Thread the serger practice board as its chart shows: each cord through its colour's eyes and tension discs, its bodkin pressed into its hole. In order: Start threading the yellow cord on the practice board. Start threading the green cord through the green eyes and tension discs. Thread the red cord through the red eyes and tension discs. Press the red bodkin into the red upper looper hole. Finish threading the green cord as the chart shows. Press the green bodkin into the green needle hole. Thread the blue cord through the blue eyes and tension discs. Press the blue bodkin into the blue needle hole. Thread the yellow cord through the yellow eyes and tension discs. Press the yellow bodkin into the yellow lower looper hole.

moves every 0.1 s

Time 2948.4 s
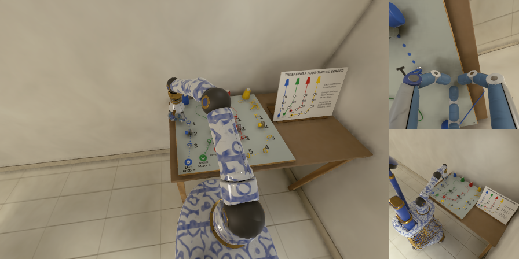C551 R475668400500600500423500563016t500484632i514508633m486507632e517579337 E494551

R500508500
hold
hold
hold
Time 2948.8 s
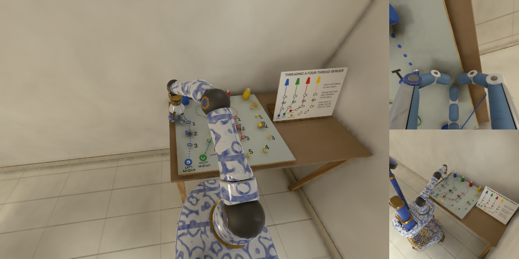C551 R475670400500600500423500563016t500484632i514508633m486507632e517580337 E494551

hold
hold
hold
hold
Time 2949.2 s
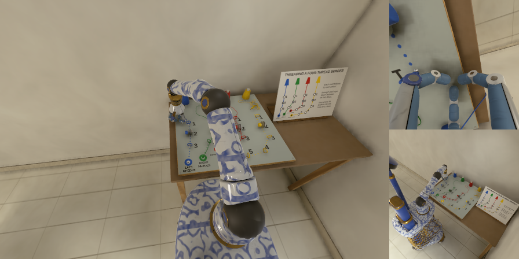C551 R475670400500600500423500563016t500484632i514508633m486507632e517579337 E494551

hold
hold
hold
R500494500
